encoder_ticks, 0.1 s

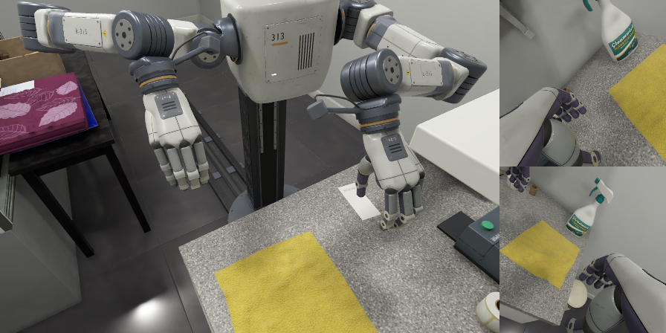R joints 5 105 13 127 90 -65 39, 442 -342 1088, 0 0 -100, 100 8 0, 62, tips 15 8 124, 21 85 126, 4 86 125, -12 86 122, -27 85 110. L joints 83 8 -70 88 46 -96 68, 596 -60 1021, 0 0 -100, -100 3 0, 62, tips 15 -8 124, 21 -85 126, 4 -86 125, -12 -86 122, -27 -85 110. Torso joints 655. Base. Camera 852 -360 1443, -71 21 -68, 33 94 -5
2102,3246,2196,3496,3077,1313,2494,62,15,8,124,21,85,126,4,86,125,-12,86,122,-27,85,110,2988,2136,1247,3050,2567,953,2821,62,15,-8,124,21,-85,126,4,-86,125,-12,-86,122,-27,-85,110,655,0,0,2048

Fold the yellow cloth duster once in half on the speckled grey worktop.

1969,3282,2219,3459,3043,1430,2480,41,15,20,124,21,74,126,4,74,125,-12,74,122,-28,79,109,2969,2114,1231,3068,2549,950,2849,41,15,-20,124,21,-74,126,4,-74,125,-12,-74,122,-28,-79,109,655,0,0,2048
